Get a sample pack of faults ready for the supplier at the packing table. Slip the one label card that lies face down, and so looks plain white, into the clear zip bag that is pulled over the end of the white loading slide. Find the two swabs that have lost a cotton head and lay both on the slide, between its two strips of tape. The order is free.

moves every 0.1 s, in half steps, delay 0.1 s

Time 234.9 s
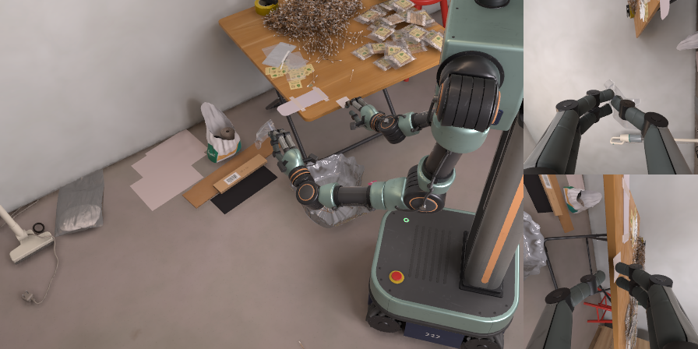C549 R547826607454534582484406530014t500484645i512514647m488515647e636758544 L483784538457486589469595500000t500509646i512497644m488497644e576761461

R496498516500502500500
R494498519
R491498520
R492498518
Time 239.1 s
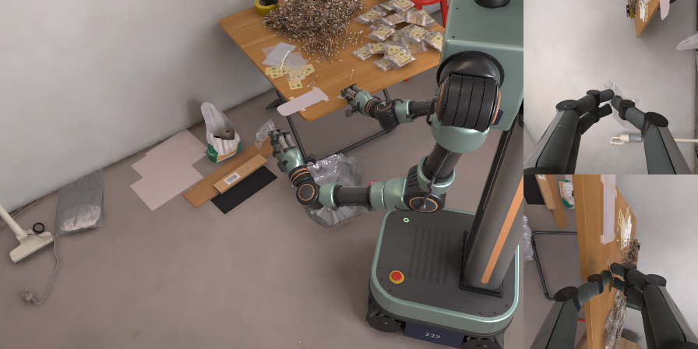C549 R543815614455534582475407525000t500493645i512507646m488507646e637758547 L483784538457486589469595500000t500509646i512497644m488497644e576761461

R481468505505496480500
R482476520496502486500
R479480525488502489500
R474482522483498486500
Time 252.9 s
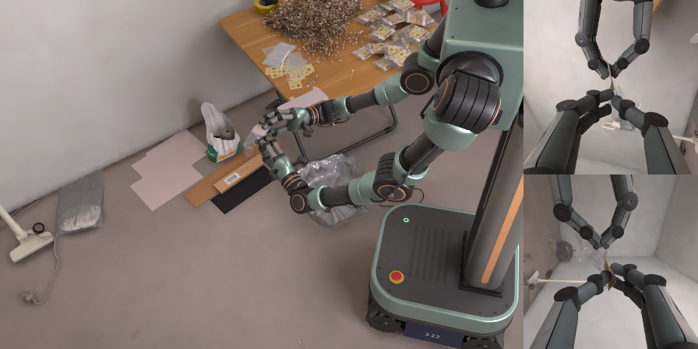C549 R475791556412479457524403499000t500493645i512507646m488507646e590758566 L472793541446476581477596513000t500509646i512497644m488497643e559756467

R503496502505484491500
R503496502508482491500
R502496501508480491500
R502494501509480489500
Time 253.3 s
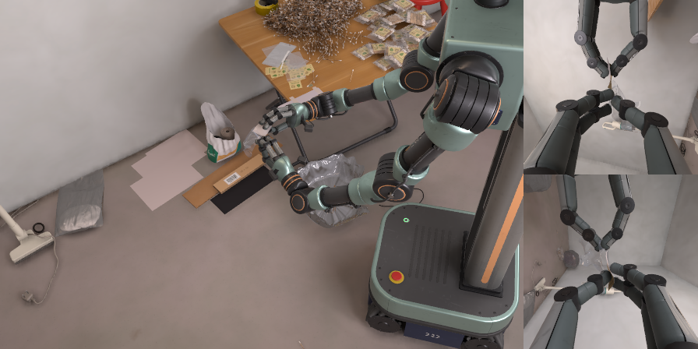C549 R475791556417486447518402497000t500493645i512507646m488507646e590757568 L472793541446476581477596513000t500509646i512497644m488497643e559756467

R502494501507482488500
R503494499506482490500
R502496501507484492500
R502496501505490496500
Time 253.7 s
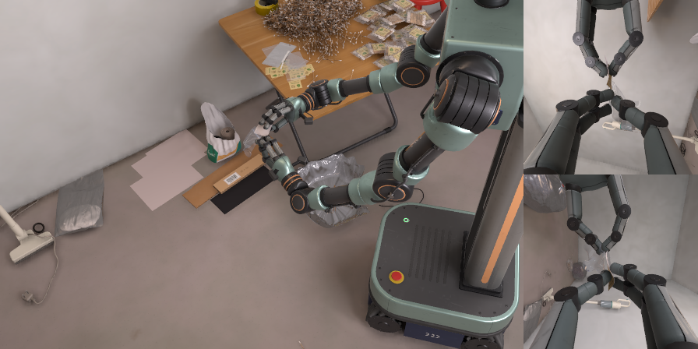C549 R475791556424496435511401494000t500493645i512507646m488507646e588756572 L472793541446476581477596513000t500509646i512497644m488497643e559756467

R501496498502494497500
hold
R501498498500500500500
hold
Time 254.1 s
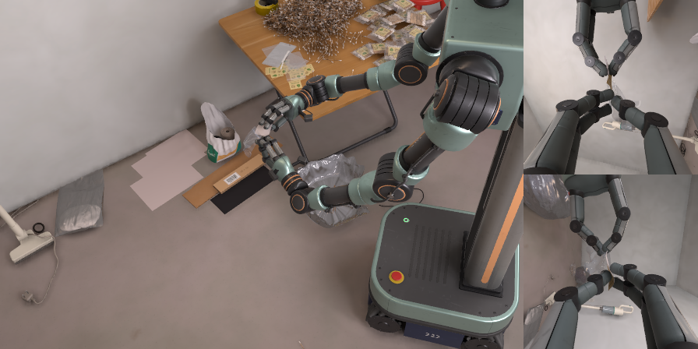C549 R475790556427499432509401492000t500493645i512507646m488507646e586756574 L472793541446476581477596513000t500509646i512497644m488497643e559756467

R503498499
R509494505
R516492512
R524490518500496500500
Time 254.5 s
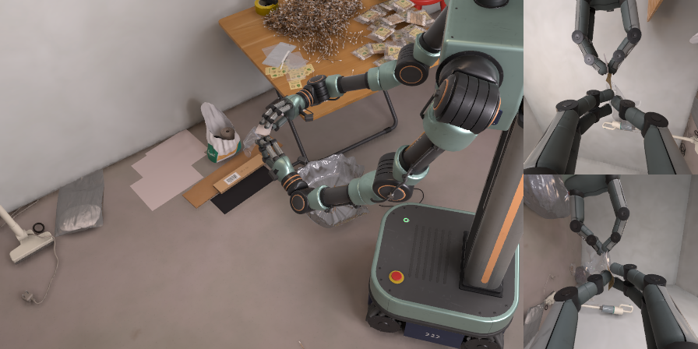C549 R476790557426499432509401492000t500493645i512507646m488507646e587756574 L472793541446476581477596513000t500509646i512497644m488497643e559756467

R529488526500494500500
R533488535498492499500
R532490532497490498500
R527508506500490484500
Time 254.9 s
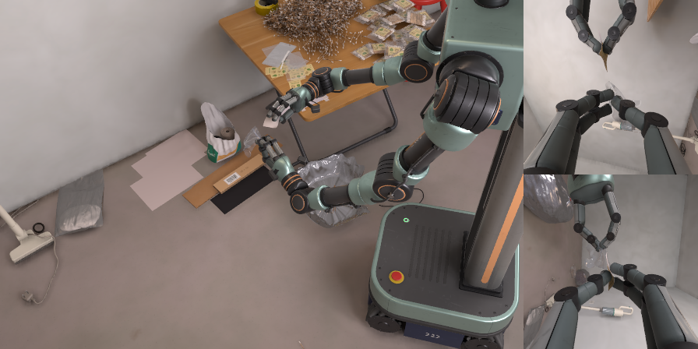C549 R483788563430499429508401494000t500493645i512507646m488507646e592757578 L472793541446476581477596513000t500509646i512497644m488497643e559756467

R522530478507492467500
R523542467513496452500
R529546473517502443500
R530542492518514441500
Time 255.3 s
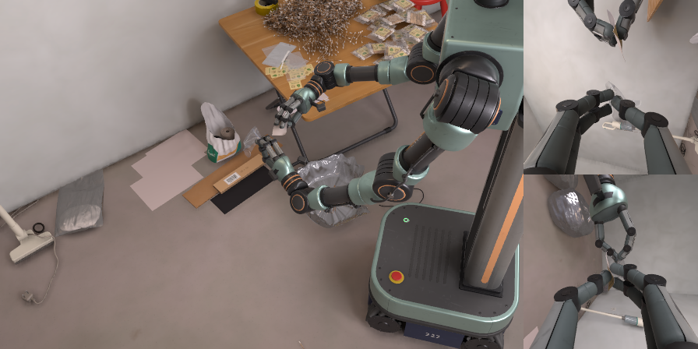C549 R488796559436522427481403487000t500493645i512507646m488507646e596758578 L472793541446476581477596513000t500509646i512497644m488497643e559756467

R532536509519526442500
R531526527522536446500
R532520541522546450500
R534512557521554459500
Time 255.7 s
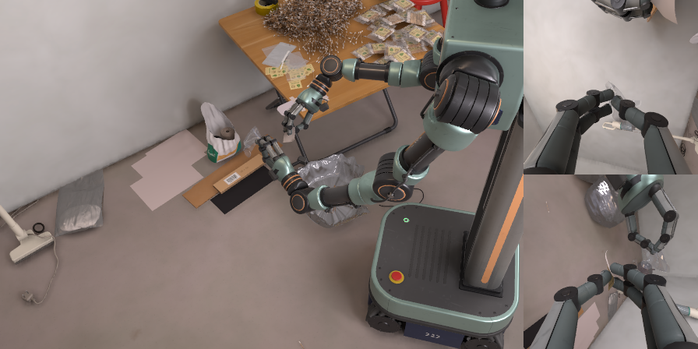C549 R495804563439559447441422482000t500493645i512507646m488507646e605761572 L472793541446476581477596513000t500509646i512497644m488497643e559756467

R538508566520560465500
R542504575521566471500
R546502580522568478500
R554502582522572485500
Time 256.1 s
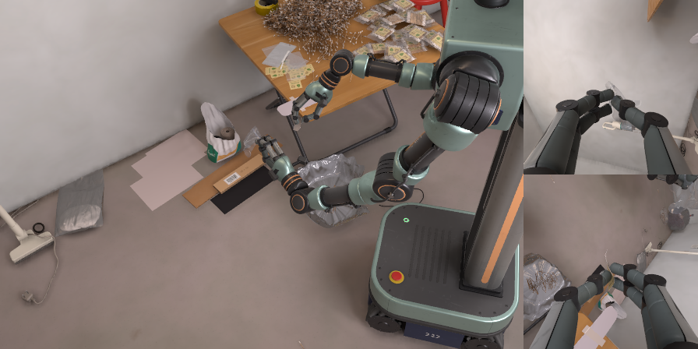C549 R503806580440579486420440504000t500493645i512507646m488507646e613762566 L472793541446476581477596513000t500509646i512497644m488497643e559756467

R560504580521570491500
R567504580523570497500
R568506574524566502500
R574508568527564509500
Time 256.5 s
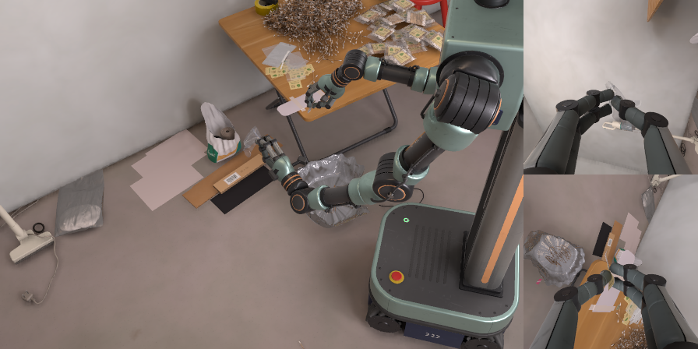C549 R516807598448580528428440535000t500493645i512507646m488507646e621762560 L472793541446476581477596513000t500509646i512497644m488497643e559756467

R575510559528558511500
R576512548528550516500
R574514540530544520500
R568514525529536521500
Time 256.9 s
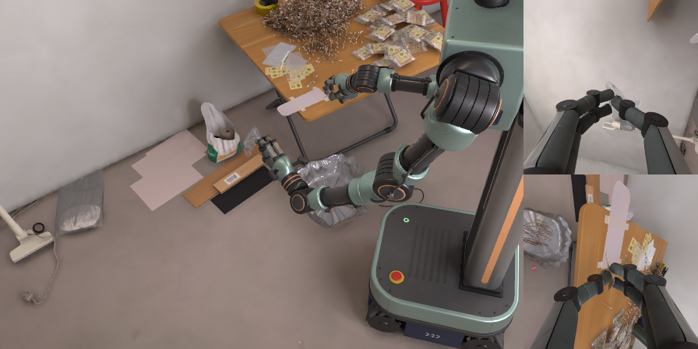C549 R532809612458566562452426547000t500493645i512507646m488507646e630761553 L472793541446476581477596513000t500509646i512497644m488497643e559756467

R563514515530530524500
R554512503527520525500
R542510494521510524500
R534510489518504522500
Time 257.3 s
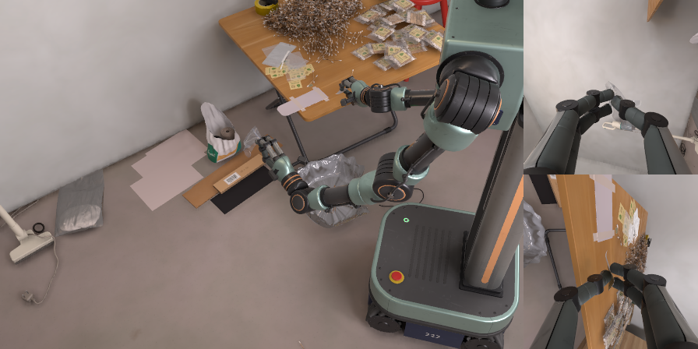C549 R544811615462545581475411538000t500493645i512507646m488507646e637758547 L472793541446476581477596513000t500509646i512497644m488497643e559756467

R523512488512502519500
R515520497507510511500
R509528508502518504500
R501530510500518500500
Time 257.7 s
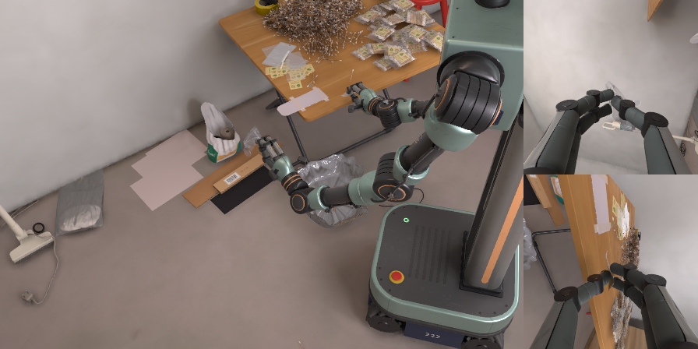C549 R548815614462534586487406532000t500493645i512507646m488507646e639757545 L472793541446476581477596513000t500509646i512497644m488497643e559756467

R499526506500514500500
R499520502500508500500
R500516500500504500500
R502510501
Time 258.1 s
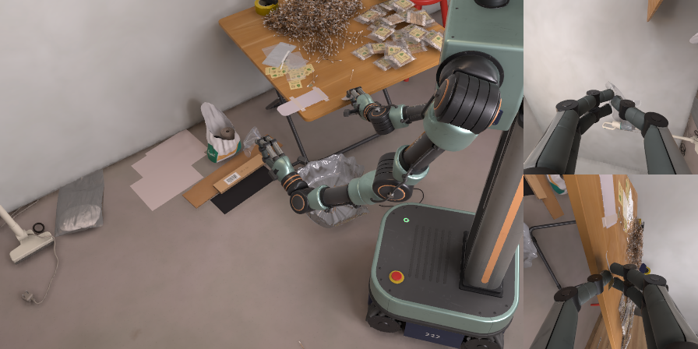C549 R548821615469534589490406533000t500493645i512507646m488507646e632759546 L472793541446476581477596513000t500509646i512497644m488497643e559756467

R502506501
hold
hold
R500498500
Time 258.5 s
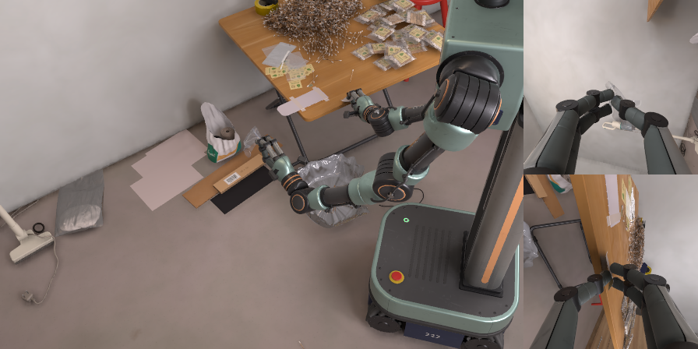C549 R548822616470534589490406533000t500493645i512507646m488507646e631760547 L472793541446476581477596513000t500509646i512497644m488497643e559756467

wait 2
R499500502
R498502503501500498500
R498502503
R502504501
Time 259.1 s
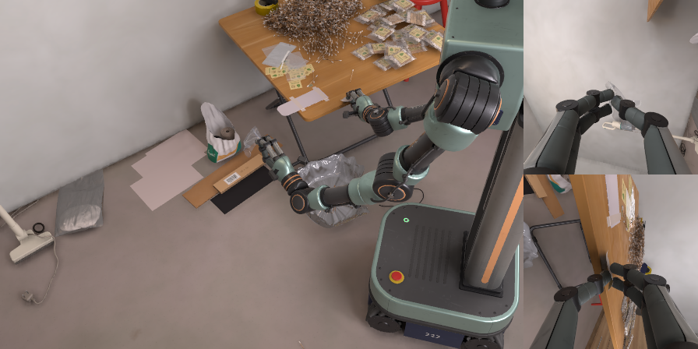C549 R548823616470534589489406532000t500493645i512507646m488507646e630760548 L472793541446476581477596513000t500509646i512497644m488497643e559756467

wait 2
R500498500t500499500
hold
Ri500509501m500509501
hold
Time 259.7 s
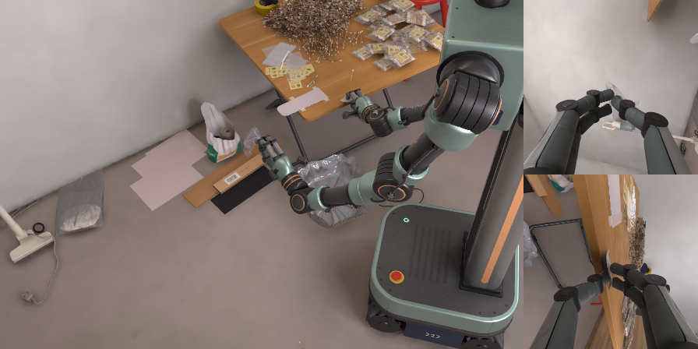C549 R548823616470534589489406532000t500493645i512507646m488507646e630760548 L472793541446476581477596513000t500509646i512497644m488497643e559756467

hold
Rm500504500
hold
hold
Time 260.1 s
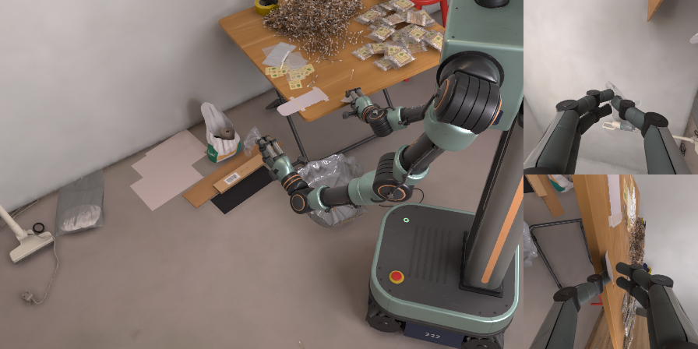C549 R548823616470534589489406532006t500493645i512516647m488516647e630760548 L472793541446476581477596513000t500509646i512497644m488497643e559756467

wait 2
Rt500500499
hold
Rt500501500
Rt500500501
hold
Ri500505499m500505500
Ri500505500
hold
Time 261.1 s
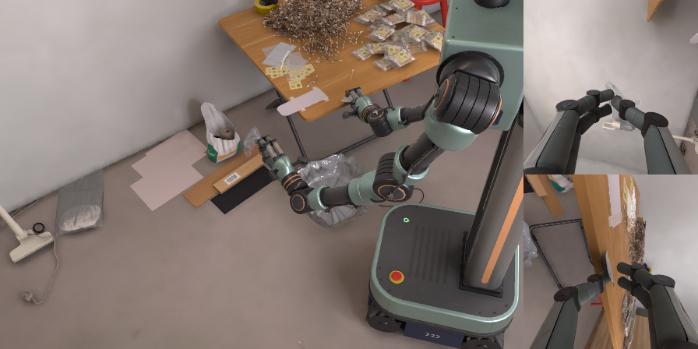C549 R548823616470534589489406532008t500493645i512518647m488518647e630760548 L472793541446476581477596513000t500509646i512497644m488497643e559756467

hold
Ri500501500
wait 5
R502500497500498500500
R502502497500494500500
R504504498500488500500
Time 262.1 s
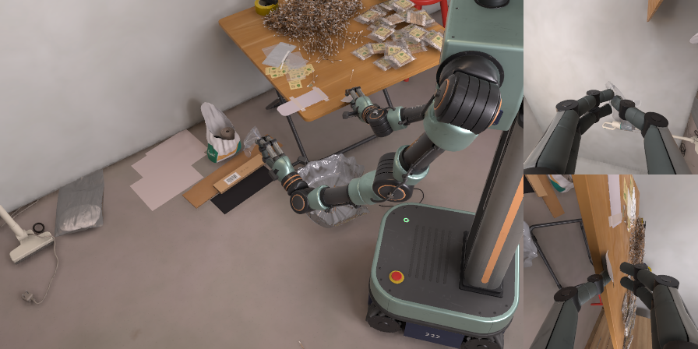C549 R548823616470534589489406532011t500493645i512521647m488521647e630760548 L472793541446476581477596513000t500509646i512497644m488497643e559756467

R505504499500482500500t500499500
R505504499500476500500t500497500
R504502500499470502500
R504500500499468502500t500499500
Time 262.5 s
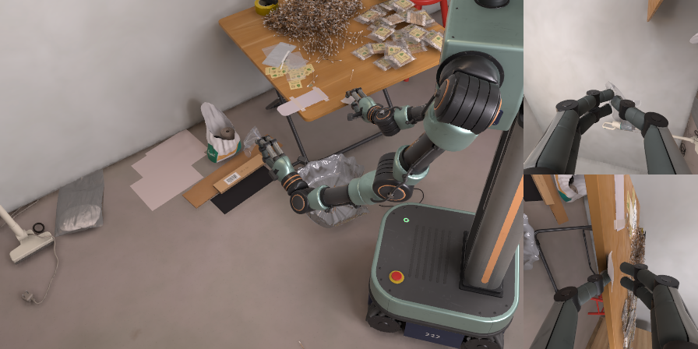C549 R548824616461534586485406531011t500493645i512521647m488521647e636759550 L472793541446476581477596513000t500509646i512497644m488497643e559756467

R504500500500468500500t500501500
R503498502500472500500
R503498502500480500500
R502498501500490500500
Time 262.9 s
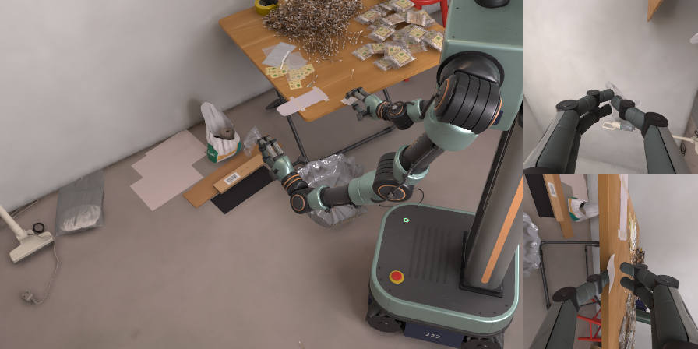C549 R549825616441535573478406527012t500492644i512521647m488521647e644757555 L472793541446476581477596513000t500509646i512497644m488497643e559756467

R501498498500496500500
R501498498
hold
hold
